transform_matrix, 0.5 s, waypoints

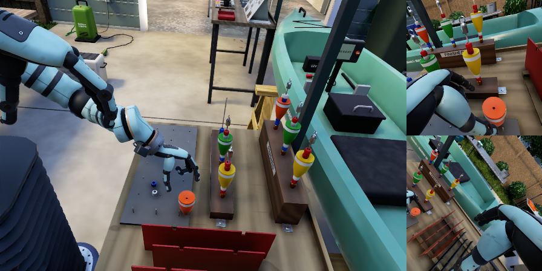R 408 -229 446, 0 0 -100, 100 0 0, 81, tips 13 -10 103, 18 89 104, 3 90 105. L 563 -36 98, 17 -47 -87, -94 -35 0, 45, tips 13 0 105, 13 -79 105, 5 -36 62. Base. Camera 515 -477 616, 15 76 -63, 99 -14 7
right matrix: -0.001 1.000 -0.002 0.408 1.000 0.001 0.003 -0.229 0.003 -0.002 -1.000 0.446; gripper: 0.081; thumb: 0.013 -0.010 0.103; index: 0.018 0.089 0.104; middle: 0.003 0.090 0.105
left matrix: 0.300 -0.938 0.172 0.563 -0.812 -0.346 -0.471 -0.036 0.501 0.002 -0.865 0.098; gripper: 0.045; thumb: 0.013 0.000 0.105; index: 0.013 -0.079 0.105; middle: 0.005 -0.036 0.062
base: 0.000 0.000 0.000

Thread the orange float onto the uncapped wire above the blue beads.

right matrix: -0.001 1.000 -0.002 0.408 1.000 0.001 0.001 -0.229 0.001 -0.002 -1.000 0.446
left matrix: 0.300 -0.938 0.172 0.570 -0.812 -0.346 -0.471 -0.054 0.501 0.001 -0.865 0.070; gripper: 0.037; thumb: 0.013 -0.005 0.105; index: 0.013 -0.071 0.105; middle: 0.005 -0.037 0.062
